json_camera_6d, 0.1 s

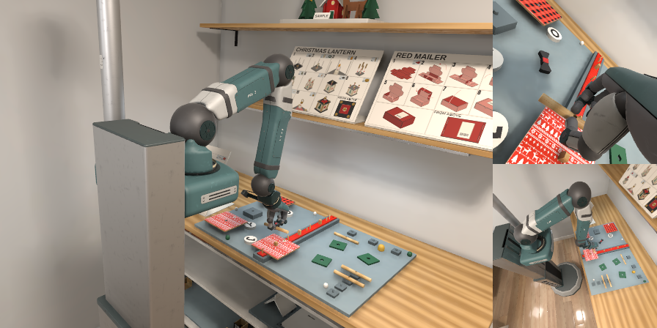R 109 236 1332, -6 94 32, 71 -19 68, 2, tips 18 34 106, 19 56 108, 6 45 64. Base. Camera 1582, 5 -95 -30
{"arm": {"position": [0.109, 0.236, 1.332], "rotation": [-0.706, -0.272, 0.654, 0.705, -0.188, 0.684], "gripper": 0.002, "thumb": [0.018, 0.034, 0.106], "index": [0.019, 0.056, 0.108], "middle": [0.006, 0.045, 0.064]}, "base": [0.000, 0.000, 0.000]}

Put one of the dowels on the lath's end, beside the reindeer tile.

{"arm": {"position": [0.081, 0.254, 1.279], "rotation": [-0.668, -0.282, 0.688, 0.741, -0.167, 0.651], "gripper": 0.000, "thumb": [0.019, 0.036, 0.105], "index": [0.020, 0.053, 0.106], "middle": [0.006, 0.045, 0.064]}, "base": [0.000, 0.000, 0.000]}
